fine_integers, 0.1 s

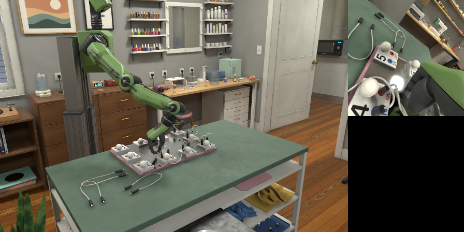R 429 -514 881, -2 14 -99, -94 -33 -3, 0, tips 15 37 124, 16 58 125, 7 45 63, -10 42 57. Base. Camera 563 -1697 1415, -4 96 -29, 100 3 -2
42911,-51412,88142,-24811,17511,1451,11,1507,3652,12407,1594,5833,12532,665,4491,6271,-1010,4222,5656,0,0,0

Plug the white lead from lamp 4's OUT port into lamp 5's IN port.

41998,-51230,88615,-24918,17594,1940,0,1620,4740,12039,1768,4733,12149,661,4490,6253,-1008,4222,5651,5,0,0
